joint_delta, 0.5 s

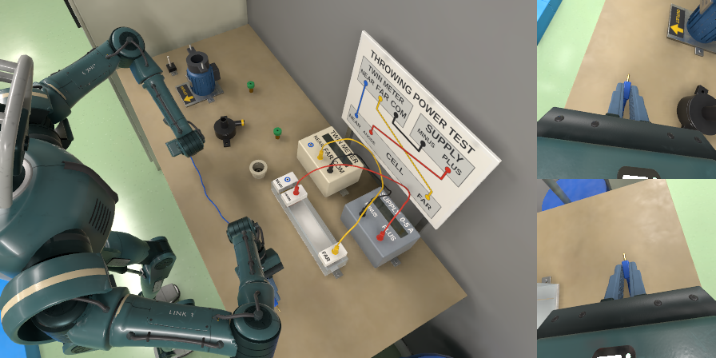R joints 81 37 -117 105 60 -102 -15, 397 -297 45, 4 -68 -73, -100 -4 -2, 11. L joints 90 33 -130 108 70 -95 -5, 370 298 44, -3 68 -73, 100 5 1, 11. Torso joints 425. Base. Camera 287 -506 1031, 23 46 -85, 88 -47 -1

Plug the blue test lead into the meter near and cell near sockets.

R641593607621644482559489 L657625609611621483479489 T499
